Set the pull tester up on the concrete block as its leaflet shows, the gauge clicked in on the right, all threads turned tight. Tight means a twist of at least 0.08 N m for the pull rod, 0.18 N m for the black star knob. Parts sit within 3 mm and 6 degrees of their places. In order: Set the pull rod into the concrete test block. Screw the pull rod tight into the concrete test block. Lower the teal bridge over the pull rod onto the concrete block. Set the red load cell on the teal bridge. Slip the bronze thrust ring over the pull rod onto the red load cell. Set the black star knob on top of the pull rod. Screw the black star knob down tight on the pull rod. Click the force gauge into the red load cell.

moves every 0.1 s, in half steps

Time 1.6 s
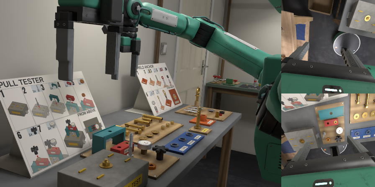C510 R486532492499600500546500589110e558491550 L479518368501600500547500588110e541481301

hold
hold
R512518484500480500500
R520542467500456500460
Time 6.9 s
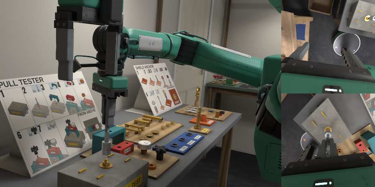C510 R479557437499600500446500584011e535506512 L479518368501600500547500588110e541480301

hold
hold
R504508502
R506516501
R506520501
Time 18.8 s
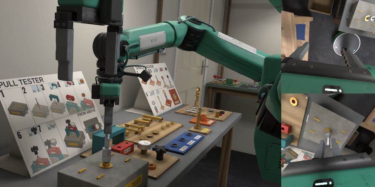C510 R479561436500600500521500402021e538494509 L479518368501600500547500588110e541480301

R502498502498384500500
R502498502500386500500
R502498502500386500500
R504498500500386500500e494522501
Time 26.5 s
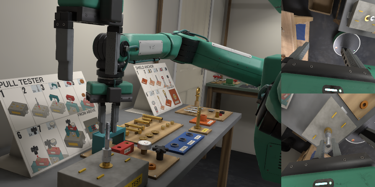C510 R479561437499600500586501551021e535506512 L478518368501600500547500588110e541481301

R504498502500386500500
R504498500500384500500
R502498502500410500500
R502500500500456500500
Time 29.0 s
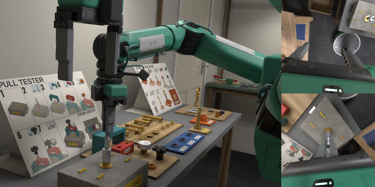C510 R479562437499600500540500408011e537496510 L478518368501600500547500588110e541480301

R504498500500614500500
R504498500500616500500
R504498500500614500500
R504498500500614500500e509472477
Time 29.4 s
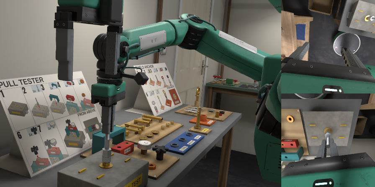C510 R479562437499600500459499409011e539491507 L478518368501600500547500588110e541481301

R504498500500614500500
R504498500500614500500
R504498500500614500500
R504498500500616500500
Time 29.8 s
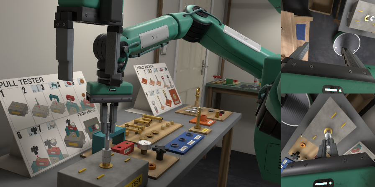C510 R479562437499600500405499469011e542484503 L478518368501600500547500588110e541481301

R504498500500614500500
R502498500500614500500
R502498500500590500500
R502498500500544500500
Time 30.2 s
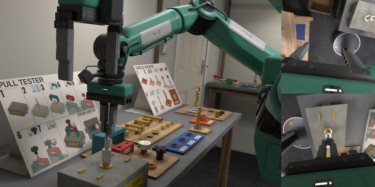C510 R479562436499600499411499545011e544478498 L479517368501600500547500588110e541481301

hold
hold
hold
R502498500500500500510
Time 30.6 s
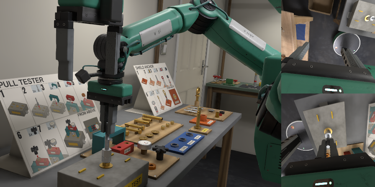C510 R479562436499600499413499550011e545478498 L479518368501600500547500588110e541481301

hold
hold
hold
R504498504500474500500
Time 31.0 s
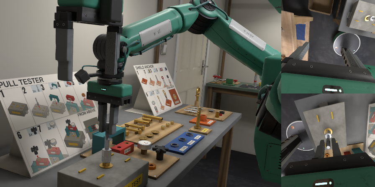C510 R479562436499600499412499548021e545478498 L478518368501600500547500588110e541481301

R504498504500430500500
R504498502500396500500
R502498502500386500500
R502498502500384500500
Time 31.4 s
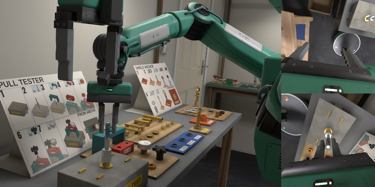C510 R479562436499600500403499478021e542483503 L478518368501600500547500588110e541480301

R504498500500384500500
R504498500500384500500
R502498502500386500500e489528511
R502498502500386500500
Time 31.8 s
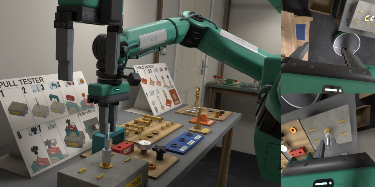C510 R479562437500600500452500412021e539490506 L478518368501600500547500588110e541481301

R502498502498386500500
R504498500498386500500
R504498500498386500500
R504498502500384502500
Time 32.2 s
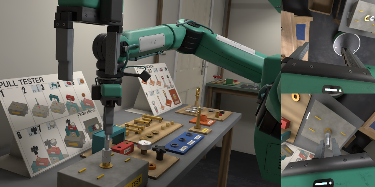C510 R479562436500600500533500406021e537496509 L478518368501600500547500588110e541481301

R502500502500386502500
R502498502500386500500
R502498500500384500500e494522503
R502498502500384500500
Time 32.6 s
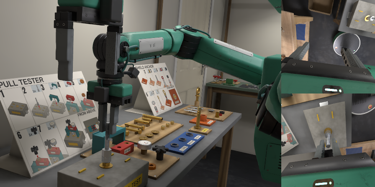C510 R479562437499600500592501461021e536501511 L478518368501600500547500588110e541481301

R504498500500384500500
R504498502500386500500
R504498502500386500500
R502498502500386500500
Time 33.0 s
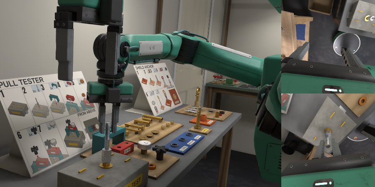C510 R479562437499600500590501543021e535505512 L478518368501600500547500588110e541481301

R502498500500386500500
R502498500500386500500
R504498500500384500500e495512495
R504498502500410500500
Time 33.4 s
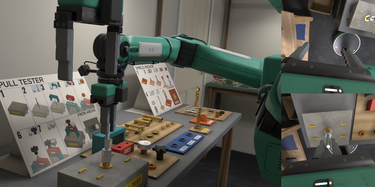C510 R479562437499600500530500595021e534509513 L478518368501600500547500588110e541481301

R504498502500456500500
R502498502500488500500
hold
hold
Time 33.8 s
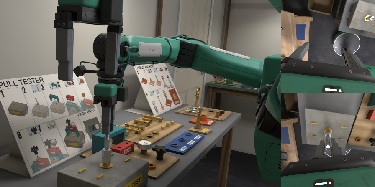C510 R479562437499600500519500598021e534509513 L478518368501600500547500588110e541481301

R504498500500500500479
hold
hold
hold
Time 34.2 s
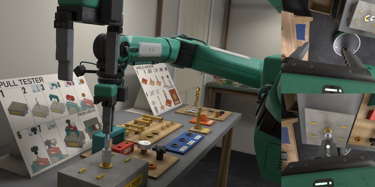C510 R479562437499600500519500598011e534509513 L478518368501600500547500588110e541481301

R502498500500526500500
R502498500500572500500
R502498500500604500500
R504498500500616500500
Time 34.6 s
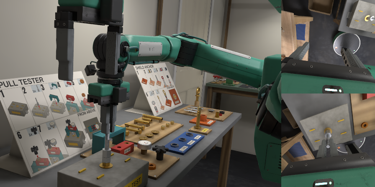C510 R479562437499600500567501574011e534508512 L479517368501600500547500588110e541481301

R504498502500616500500
R504498502500618500500
R504498502500618500500
R504498502500616500500
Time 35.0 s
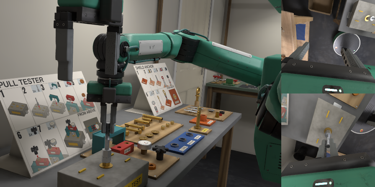C510 R479562437499600500600501497011e535504512 L478518368501600500547500588110e541481301

R504500500502618500500e507474487
R504500500502618500500
R504500502500618500500
R504500502500616500500
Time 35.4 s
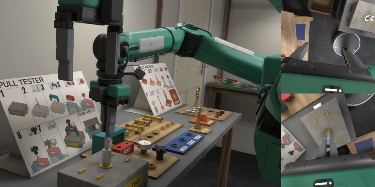C510 R479562437499600500563500422011e536499511 L478518368501600500547500588110e541481301

R504500502502618498500
R504500500500616498500
R504500500500618500500
R504500500502618500500
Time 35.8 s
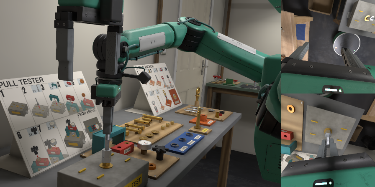C510 R479562437499600499483499401011e538494509 L479518368501600500547500588110e541481301

R504500500500616498500
R506500499500618500500
R506500499502616500500e511470477
R504500500502618498500
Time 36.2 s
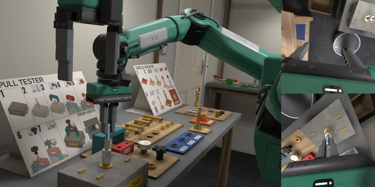C510 R479562437499600499414499448011e540488506 L478518368501600500547500588110e541481301

R504500500500606500500
R504500500500586500500
R504498500502572500500
R504498500502568500500
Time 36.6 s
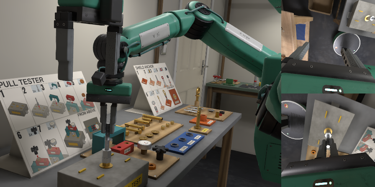C510 R479562436499600500400499507011e542482502 L478518368501600500547500588110e541481301

R504500500500568500500
R504500502500570500500
R504500502500552500500
R504500502500526500500
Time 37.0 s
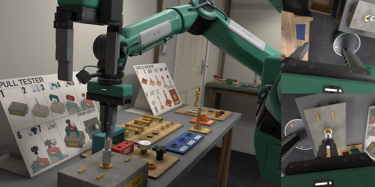C510 R479562436499600500412499547011e544479498 L478518368501600500547500588110e541481301

hold
hold
R504500502500500500519
hold
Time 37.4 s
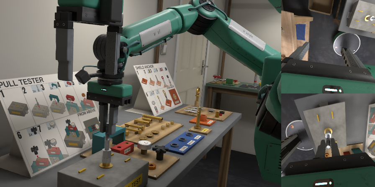C510 R479562436499600500413499548027e544479498 L478518368501600500547500588110e541480301

hold
hold
R502492502
R502472502
R502448504
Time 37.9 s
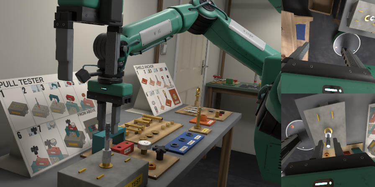C510 R479560436499600500412499548030e545478498 L478518368501600500547500588110e541480301

R501422512
R501410528500500500540
R498428565
R496458599
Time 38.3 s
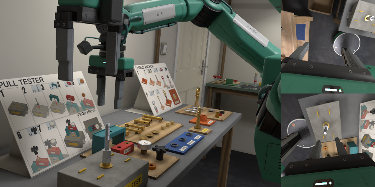C510 R479544443499600500412499548053e549472503 L479518368501600500547500588110e541480301

R494490618
R494510620500498500500
R496526617
R495534615
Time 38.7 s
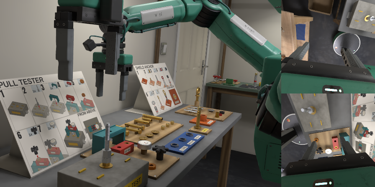C510 R477545468499600500412499548070e553472520 L478518368501600500547500588110e541481301

R495540611
R493544610500500500500
R494554607
R496564601
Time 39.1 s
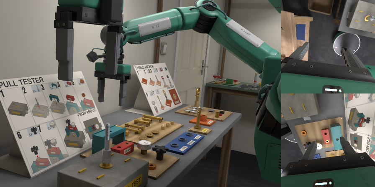C510 R476555492499600499412500548070e556477535 L478518368501600500547500588110e541481301

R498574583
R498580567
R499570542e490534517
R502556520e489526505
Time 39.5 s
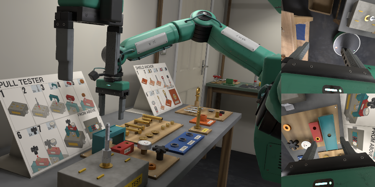C510 R475571506499600499412500548070e556485543 L478518368501600500547500588110e541481301

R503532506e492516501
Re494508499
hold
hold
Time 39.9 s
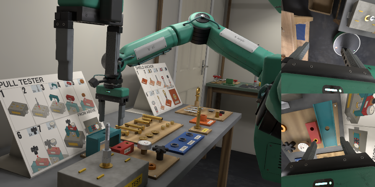C510 R475576507499600500412499548070e555487543 L479517368501600500547500588110e541481301

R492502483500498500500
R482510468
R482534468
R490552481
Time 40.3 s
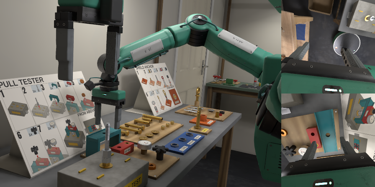C510 R472579502499600500412499547070e551490539 L478518368501600500547500588110e541481301

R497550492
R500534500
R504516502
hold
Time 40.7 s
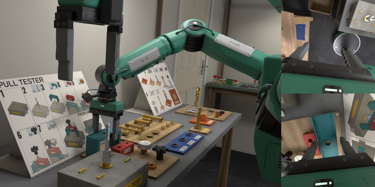C510 R471587501499600500412500547070e548494538 L478517368501600500547500588110e541481301

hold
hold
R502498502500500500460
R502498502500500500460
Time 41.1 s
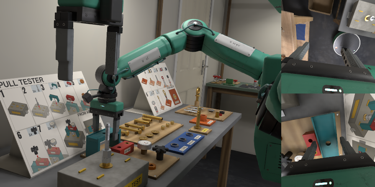C510 R471587501499600500412499547066e548494538 L478518368501600500547500588110e541481301

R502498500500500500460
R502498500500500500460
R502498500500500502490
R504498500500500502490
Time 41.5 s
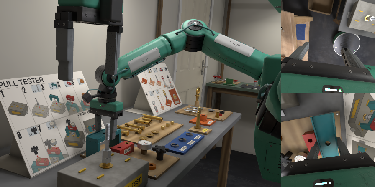C510 R471587501499600500412499547050e548494538 L478518368501600500547500588110e541481301

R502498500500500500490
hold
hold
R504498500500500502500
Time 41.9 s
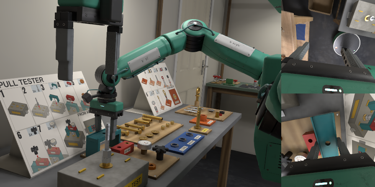C510 R471587501499600500412500547050e548494538 L478518368501600500547500588110e541481301

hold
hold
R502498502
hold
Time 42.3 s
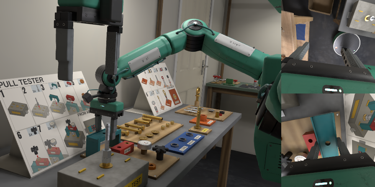C510 R471587501499600500412499547050e548494538 L478518368501600500547500588110e541481301

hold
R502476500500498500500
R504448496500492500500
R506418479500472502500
